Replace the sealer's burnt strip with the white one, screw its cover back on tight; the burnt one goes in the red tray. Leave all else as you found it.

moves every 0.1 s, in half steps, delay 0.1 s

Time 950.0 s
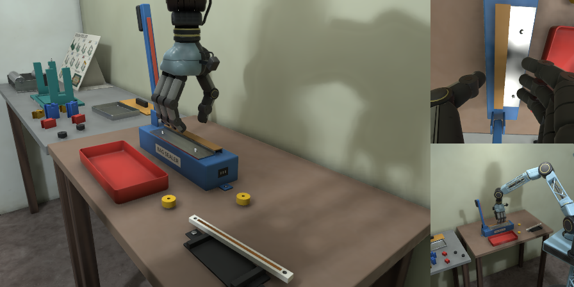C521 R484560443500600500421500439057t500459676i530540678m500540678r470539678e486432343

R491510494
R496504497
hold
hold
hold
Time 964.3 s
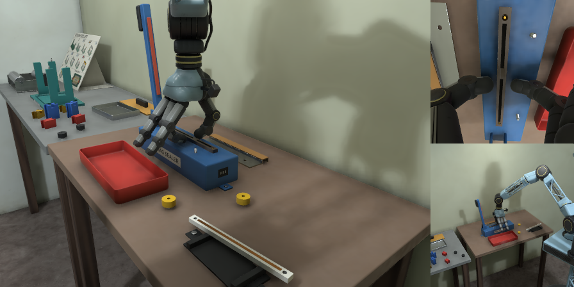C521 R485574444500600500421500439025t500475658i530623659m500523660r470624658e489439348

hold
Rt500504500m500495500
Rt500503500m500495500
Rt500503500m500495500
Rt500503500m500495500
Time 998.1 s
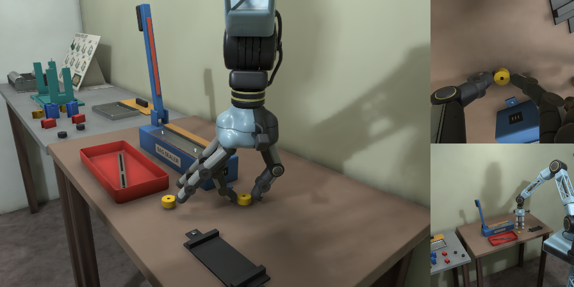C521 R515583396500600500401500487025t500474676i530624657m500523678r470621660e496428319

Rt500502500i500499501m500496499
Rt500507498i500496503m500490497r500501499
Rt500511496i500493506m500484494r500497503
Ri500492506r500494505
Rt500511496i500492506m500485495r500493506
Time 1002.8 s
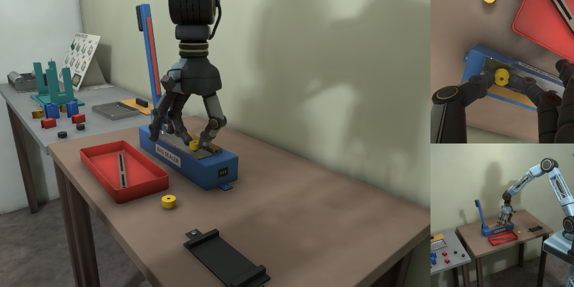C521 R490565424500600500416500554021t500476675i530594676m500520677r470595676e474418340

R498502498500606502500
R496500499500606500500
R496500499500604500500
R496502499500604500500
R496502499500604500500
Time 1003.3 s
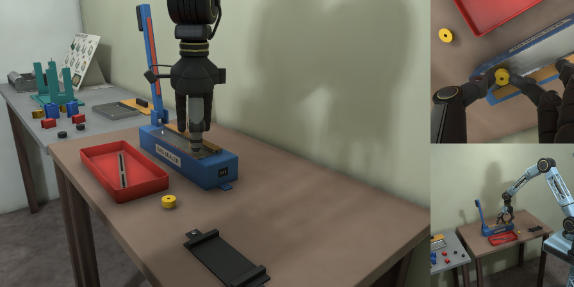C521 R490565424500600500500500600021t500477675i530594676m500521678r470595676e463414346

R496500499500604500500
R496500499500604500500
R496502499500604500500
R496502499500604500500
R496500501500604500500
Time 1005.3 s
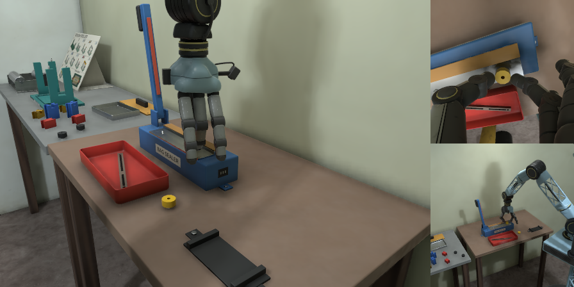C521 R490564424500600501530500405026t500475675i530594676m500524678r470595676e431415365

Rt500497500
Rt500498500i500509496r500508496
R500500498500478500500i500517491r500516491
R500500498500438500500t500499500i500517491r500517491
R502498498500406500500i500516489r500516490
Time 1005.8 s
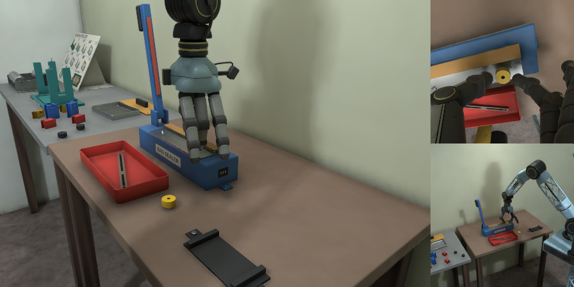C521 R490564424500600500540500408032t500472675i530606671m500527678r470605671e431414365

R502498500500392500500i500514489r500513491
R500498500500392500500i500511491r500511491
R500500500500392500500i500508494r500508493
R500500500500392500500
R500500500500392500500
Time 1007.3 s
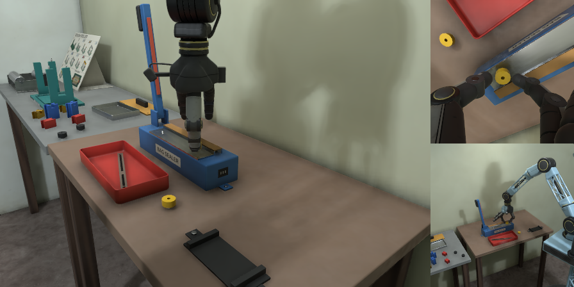C521 R490564424500600500489500599032t500471676i530624657m500527678r470624657e463414345

R502498500500392500500
R502500498500392500500
R500500500500394500500
R500500500500396500500
R500500500500398500500t500502501m500496500e549524473
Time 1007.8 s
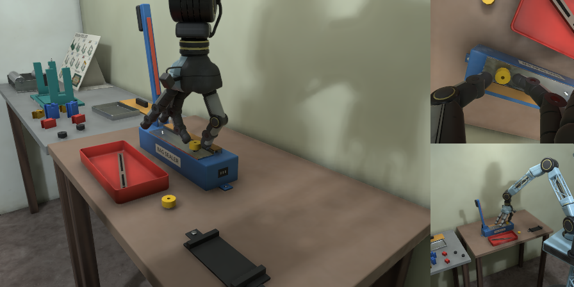C521 R490564424500600500413500549032t500471676i530624657m500527678r470624657e474417339

R500502500500398500500t500504501m500494500
R500502500500414500500t500504500
R500502500500450500500t500506500m500495500
R500502500t500503499m500495498r500499501
Rt500506498i500497503m500489496r500496504
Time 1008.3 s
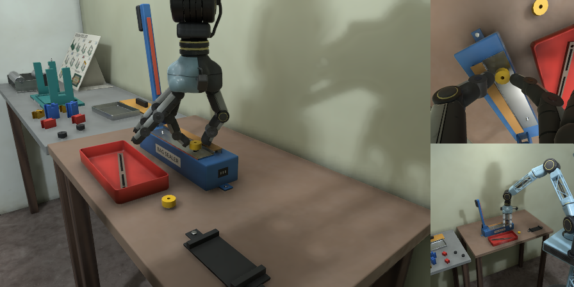C521 R490564424500600500401500484025t500475676i530624657m500523679r470624657e484423333

R502502498500516500500t500510496i500493506m500482493r500493506
R502502498500552500500t500511495i500491508m500480492r500492506
R500502500500584500500t500512496i500492506m500479492r500492506
R500502500500598500500t500507498i500492506m500485495r500492506
R500502500500602500500t500503500i500497502m500491498r500492505
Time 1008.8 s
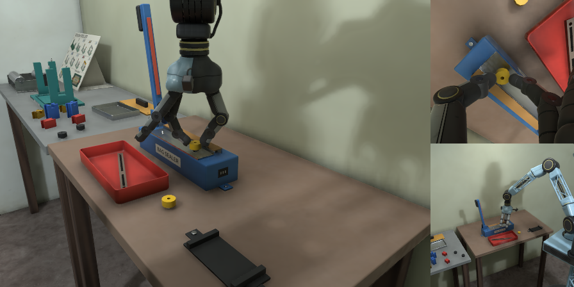C521 R490565424500600500403500522019t500478675i530613667m500521677r470615664e480421336

R500502498500602500500t500502499i500504497m500493498r500493505
R500502500500602500500t500503499i500507495r500498501
R500502498500602500500i500508494r500502499
R500502498500602502500e466490523
R500502498500602502500i500504497r500504498
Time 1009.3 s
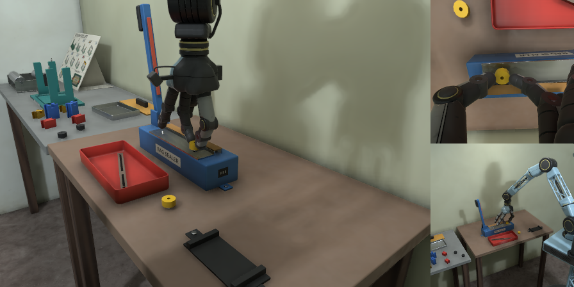C521 R490564424500600500455500590021t500477675i530614666m500522678r470610668e469416342

R500504498500600500500
R500502500500600500500
R500502500500602500500
R500504500500602500500i500501499r500501499
R498502500500600500500
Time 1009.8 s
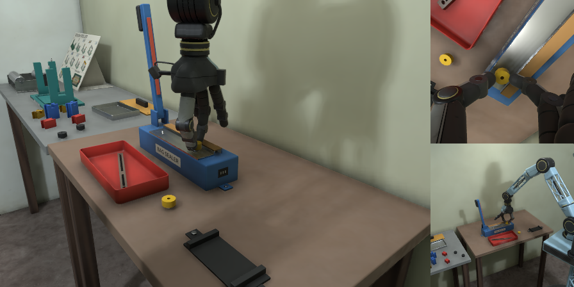C521 R490565424500600501533499595021t500477675i530617664m500522678r470613667e459413348

R498502500500600500500
R500504498500602500500
R498504500500602500500
R498504500500600500500
R498504500500600502500
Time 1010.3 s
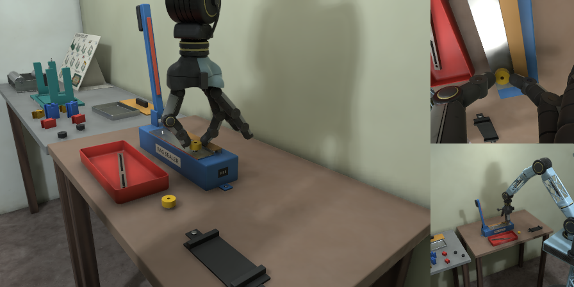C521 R490564424500600501596499527021t500477675i530615665m500521678r470614666e449412354

R498504500500600502500e466504523
R498504500498602500500
R498504500498602500500
R498504500498600500500
R498504500500600500500
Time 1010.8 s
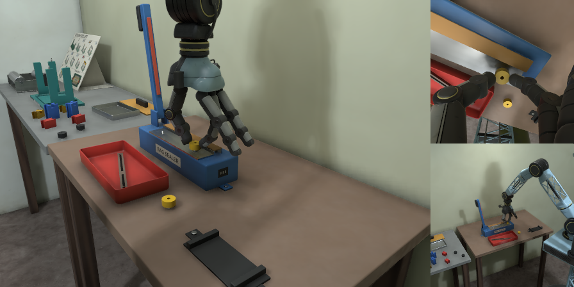C521 R490564424500600500582500443021t500477675i530615665m500521678r470614666e439413360

R498504500500600500500
R498504500500586500500t500502499i500502498m500496499
R500500500498550500500t500501500i500501500m500499500
R500500500498518500500t500499500i500501500m500501500
R500500500
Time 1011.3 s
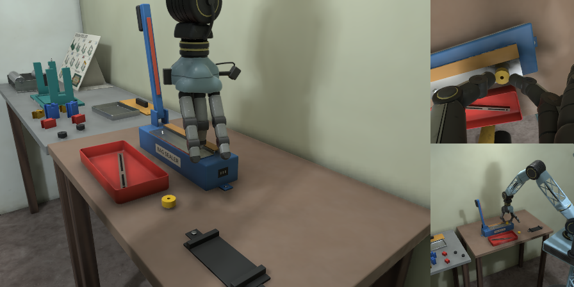C521 R490564424500600500530500405022t500476675i530614666m500522678r470614666e430415365

Rt500499500m500501500
Rt500499500m500501500
Rt500496500m500504500
Rt500496500m500503500
hold
R500500500500498500500i500506496m500502500r500505496
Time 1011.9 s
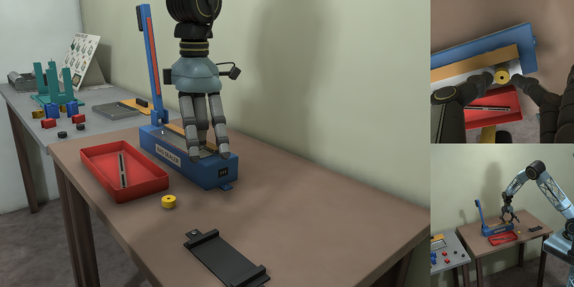C521 R490564424500600500530500405029t500473675i530614666m500525678r470614666e430415366

R500500500500468500500i500507495r500508494
R500498500500432500500i500507495r500508493
R500498498502408500500t500499500i500506494r500506495
R500498498502400500500i500505496
R500498500500400500500r500505496e547492471
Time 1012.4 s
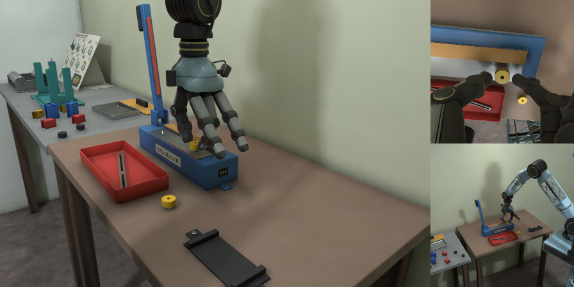C521 R490564424500600500571500429033t500471675i530621660m500527678r470621661e434414363

R500500500500400500500
R502500500500402500500r500503497
R502500498500402500500r500501499
R500498500500400500500
R500498500500400500500
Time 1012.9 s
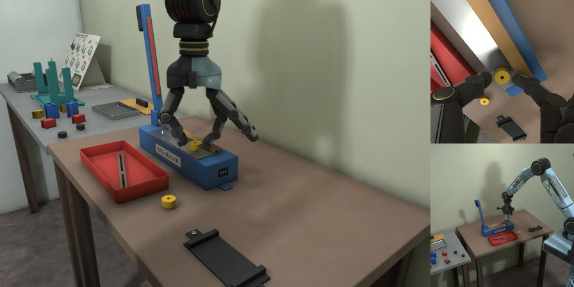C521 R490564424501600500600499510033t500471675i530624657m500527678r470625657e445412356

R500498500500402502500
R500500500500402502500
R500500500500402500500
R500500498502400500500
R500500500500400500500
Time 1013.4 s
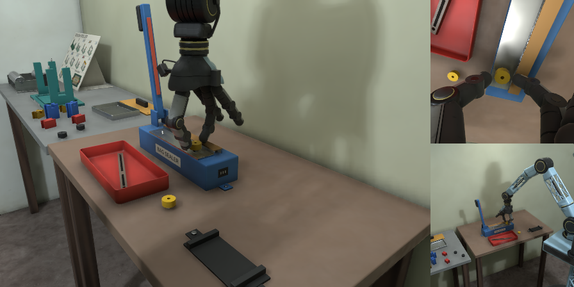C521 R490564424501600500556500583033t500471675i530624657m500527678r470625657e455413350

R502500498500402500500
R500500500500402500500
R500500498500402500500
R502500500500402500500
R502500500500402500500e549516473
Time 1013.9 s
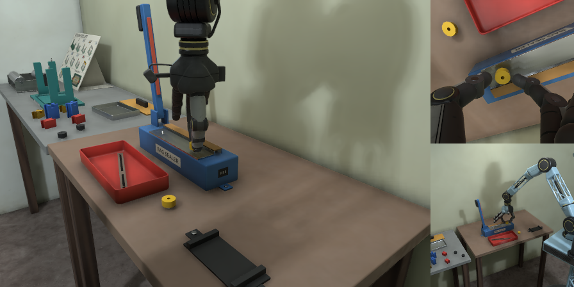C521 R490564424501600500472500596033t500471675i530624657m500527678r470625657e464414344

R500498500500400500500
R500500498500400500500
R500500500500402500500
R500500500500402500500
R502500500500402500500t500504500m500496500
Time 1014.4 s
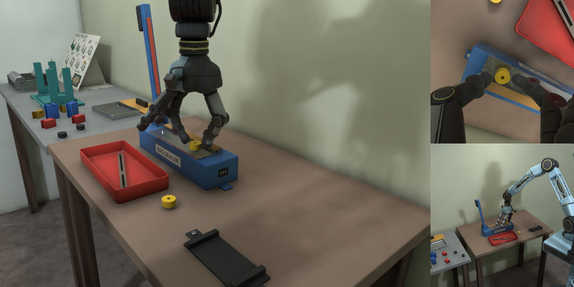C521 R490564424500600500412500547033t500471675i530624657m500527678r470625657e476418338

R502502500498404500500
R500504500500432500500t500504500m500496500
R500504500500470500500t500504500m500496500
Rt500504500m500501500
R500502500500504500500t500501500m500498499r500499501
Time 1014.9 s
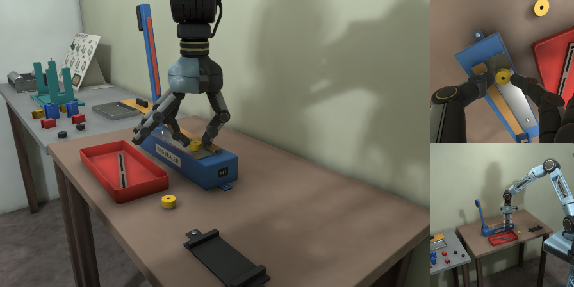C521 R490565424500600500401500483024t500475675i530624657m500523678r470625657e483422334

R500502500500532500500t500503499i500497502m500492498r500496503
R500500500500570500500t500507497i500494505m500485495r500493506
R498500502500594500500t500511496i500493506m500480493r500493506
R500500502500600500500i500492506r500492506
R502500500500600500500t500507498i500492506m500487496r500492506
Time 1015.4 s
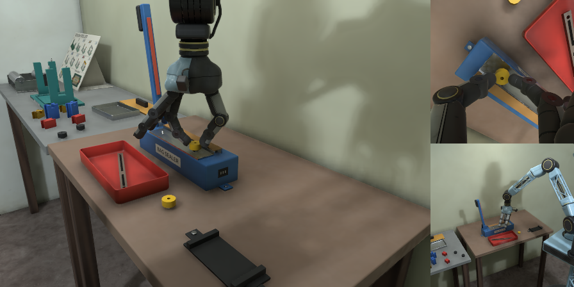C521 R490565424500600500405500532019t500478675i530619662m500520677r470618662e478420337

R502500500500600500500t500503499i500492506m500494498r500492506e464486521
R502502500500600500500t500502500i500493504m500495499r500494504
R502502498500600500500i500497502r500498501
R500502500500600500500i500501499r500501499
R500502500500598500500
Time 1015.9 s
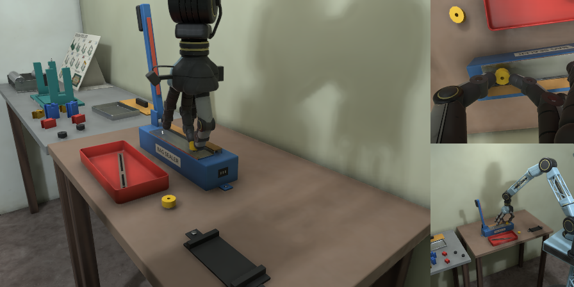C521 R490565424500600500464500593020t500478675i530609669m500521678r470609669e468416342

R500502500500598500500t500503499i500503498m500493498r500503498
R500502498500600500500
R500502498500600500500
R500502498500600500500
R500502498500598500500
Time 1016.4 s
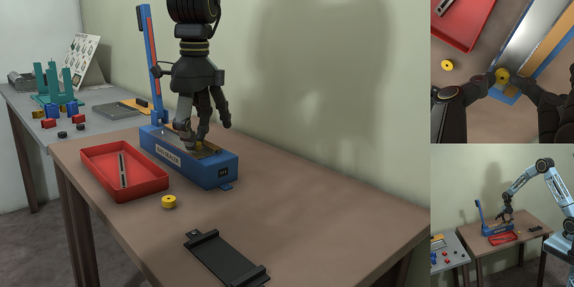C521 R490565424500600500549500587020t500478675i530612667m500521678r470612667e458413348

R500502498500598500500
R500504498500600500500
R500504498498600500500
R498502498498600500500
R498504498500598500500
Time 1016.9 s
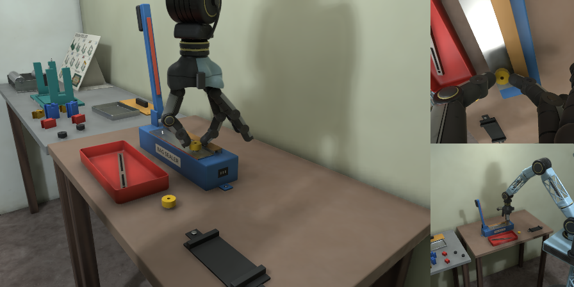C521 R490564424500600501597500526020t500478675i530612667m500521678r470612667e448412355

R498504498500598500500
R498504498500600500500
R498504498498600502500e466506525
R496504497498598502500
R498504500498598500500
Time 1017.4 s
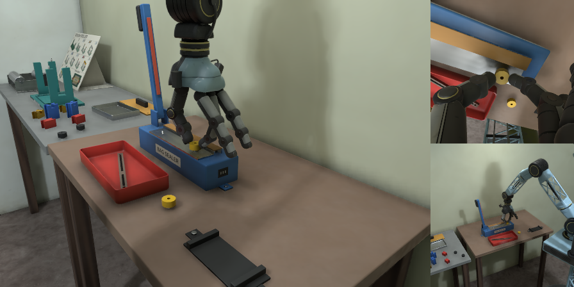C521 R490564424500600500576500435020t500477675i530612667m500520677r470612667e438413361

R498504500498596500500i500501499m500495498
R496502499500568500500t500501500m500498500
R498500500500530500500t500499500i500499500m500500501
Ri500500501m500501500
Rt500499500
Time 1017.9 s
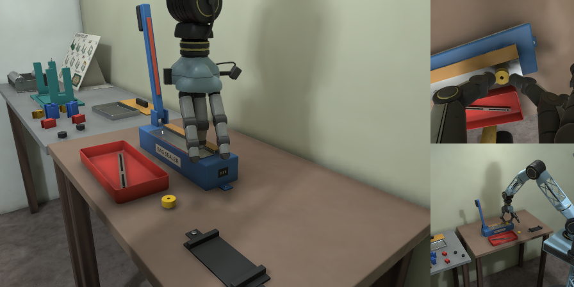C521 R490564424500600501529500404022t500476675i530612667m500521678r470612667e430415365

Rt500499500m500501499
Rt500497500i500499500m500502500
Rt500495500i500499500m500504500
Rt500496500
Rt500498500i500499500r500503498
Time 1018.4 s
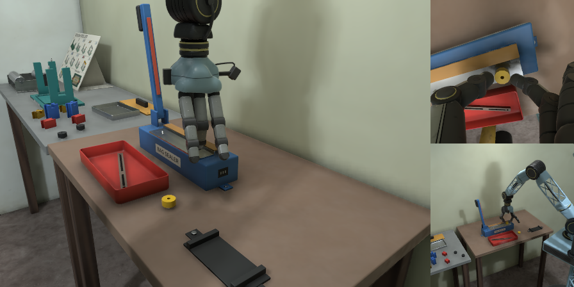C521 R490564424500600500530500405028t500473675i530608670m500525678r470612667e430415366

R500498498500486500500t500499500i500511492r500507495
R500498500500450500500t500499500i500513490m500501500r500509493
R500498500500418500500r500508493
R502500500500402500500i500507495r500506495
R500500500500400500500i500506495
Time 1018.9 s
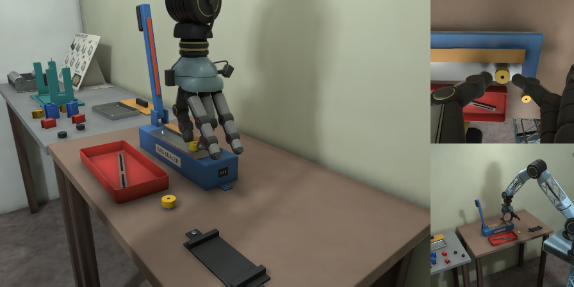C521 R490564424500600500564500423032t500471675i530614666m500527678r470621660e434414363

R500498500500400500500i500505496
R500498500500400500500i500507494
R500500498502402500500i500506495
R500500498500402500500
R500498498500402500500i500502498e545500471
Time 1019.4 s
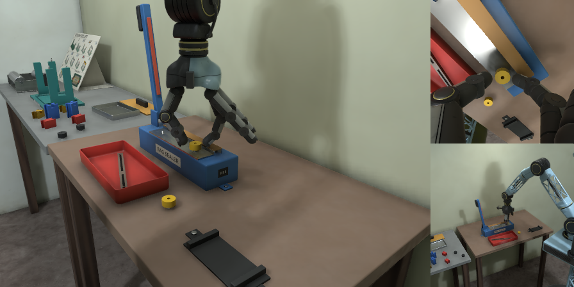C521 R490564424501600500600499501032t500471675i530623658m500527678r470624657e443412357

R500498502500400500500r500500499
R502500500500400502500
R500500500500402500500i500502498r500501499
R500500500500402500500i500503497
R500498498500402500500
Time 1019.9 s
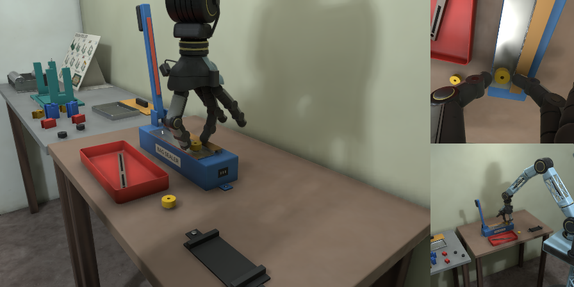C521 R490564424501600500563499578032t500471675i530622659m500527678r470625656e454413351

R502500498500400500500
R500500500500400500500
R500500500500402500500
R500500500500402500500
R502500500500402500500
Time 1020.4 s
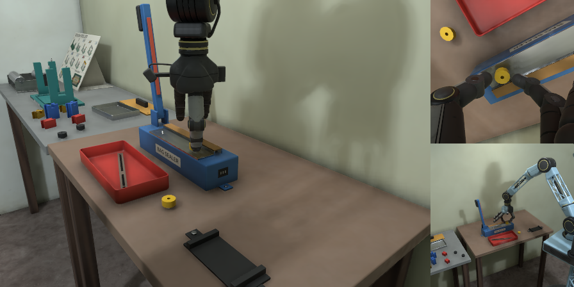C521 R490564424501600500480500598032t500471675i530622659m500527678r470625657e463414345

R500500500500400500500
R500500500498402500500
R500500500498402500500e549520473
R502498500500402500500
R502500498500400500500t500502500i500503498m500498500
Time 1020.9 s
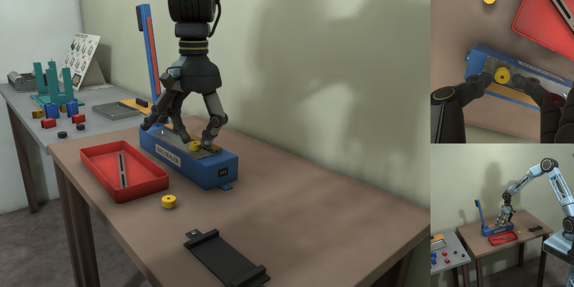C521 R490564424501600500412501547032t500471675i530622659m500527678r470625657e474418339

R500502498500400500500t500504500m500496500
R498504502500416500500
R500504500500452500500t500504500m500496500
Rt500504500m500496500
Rt500499500m500499500
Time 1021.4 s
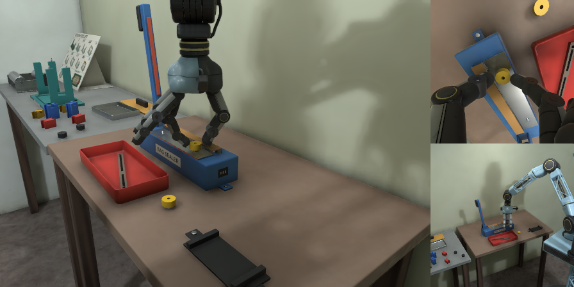C521 R490565424500600500401500484026t500475675i530624657m500524678r470625657e483422333

R500502500500516500500t500503499i500497502m500494498r500497503
R502502500500552500500i500494505r500494505
R500500500500584500500t500504499m500492498
R500500500500598500500i500496504m500493498
R500500500500600500500i500495504r500495504
